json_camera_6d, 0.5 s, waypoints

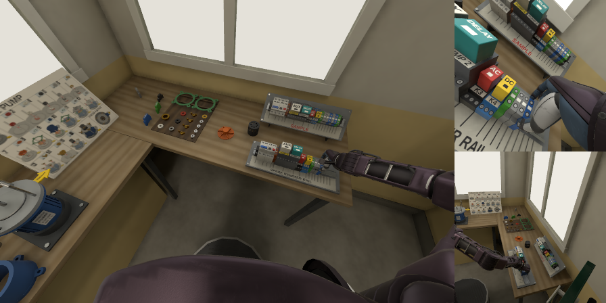R 407 55 704, -6 54 84, 35 -78 53, 24, tips 11 13 104, 12 60 105, 6 37 53, -8 36 47, -18 35 43. Base. Camera 668, 0 -56 -83
{"arm": {"position": [0.407, 0.055, 0.704], "rotation": [-0.936, -0.322, 0.142, 0.347, -0.777, 0.525], "gripper": 0.024, "thumb": [0.011, 0.013, 0.104], "index": [0.012, 0.060, 0.105], "middle": [0.006, 0.037, 0.053], "ring": [-0.008, 0.036, 0.047], "little": [-0.018, 0.035, 0.043]}, "base": [0.000, 0.000, 0.000]}

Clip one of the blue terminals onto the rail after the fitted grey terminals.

{"arm": {"position": [0.409, 0.055, 0.704], "rotation": [-0.939, -0.308, 0.155, 0.342, -0.775, 0.531], "gripper": 0.008, "thumb": [0.013, 0.030, 0.101], "index": [0.015, 0.046, 0.102], "middle": [0.006, 0.038, 0.053], "ring": [-0.009, 0.036, 0.047], "little": [-0.018, 0.035, 0.043]}, "base": [0.000, 0.000, 0.000]}
